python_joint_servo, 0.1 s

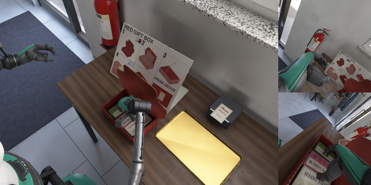R joints 51 21 -39 84 66 -80 -46, 537 -38 61, 9 -2 -100, 14 99 -1, 64, tips 15 7 125, 24 86 125, 6 86 126, -10 41 61, -22 40 56. L joints 2 25 38 125 65 -67 55, 475 358 252, 56 -77 -31, -81 -59 2, 30, tips 15 -25 124, 24 -69 125, 6 -70 126, -10 -40 66, -22 -39 59. Torso joints 286. Base. Camera 219 -409 925, 42 39 -82, 64 -77 -3
right.servo_j([0.884, 0.367, -0.684, 1.471, 1.150, -1.397, -0.800])
right.gripper.move(0.064)
right.move_thumb(0.015, 0.007, 0.125)
right.move_index(0.024, 0.086, 0.125)
right.move_middle(0.006, 0.086, 0.126)
right.move_ring(-0.010, 0.041, 0.061)
right.move_little(-0.022, 0.040, 0.056)
left.servo_j([0.031, 0.434, 0.664, 2.190, 1.141, -1.166, 0.965])
left.gripper.move(0.030)
left.move_thumb(0.015, -0.025, 0.124)
left.move_index(0.024, -0.069, 0.125)
left.move_middle(0.006, -0.070, 0.126)
left.move_ring(-0.010, -0.040, 0.066)
left.move_little(-0.022, -0.039, 0.059)
torso.move(0.286)
base.move(0.000, 0.000, 0.000)

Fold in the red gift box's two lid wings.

right.move_thumb(0.015, 0.008, 0.125)
right.move_ring(-0.010, 0.040, 0.066)
right.move_little(-0.021, 0.039, 0.060)
left.move_thumb(0.015, -0.024, 0.125)
left.move_index(0.024, -0.069, 0.126)
left.move_middle(0.006, -0.069, 0.125)
left.move_little(-0.021, -0.039, 0.059)
